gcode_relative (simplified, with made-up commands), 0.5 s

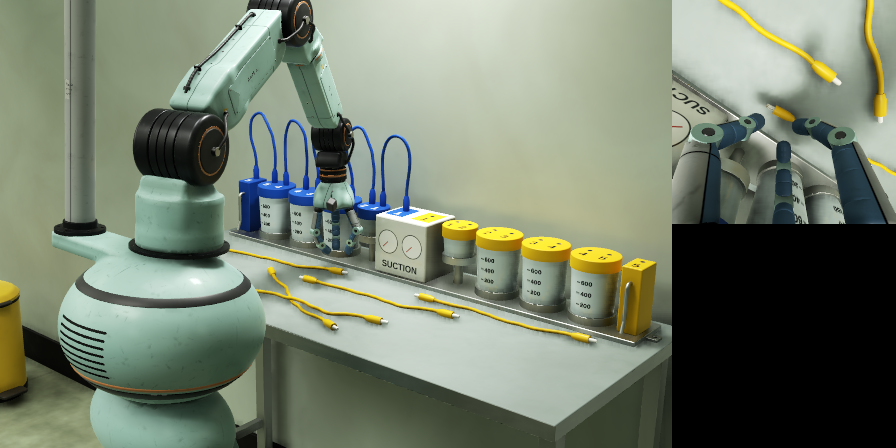R 529 136 64, 0 -5 -100, -14 99 -5, 32, tips 0 -33 146, 17 10 147, -17 9 147. Base. Camera -983 -1177 676, 73 63 -27, 66 -75 0

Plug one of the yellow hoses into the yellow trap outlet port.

G91 G1 X-1.1 Y2.0 Z-43.7 A0.3 B-0.3 C0.5 S32.3
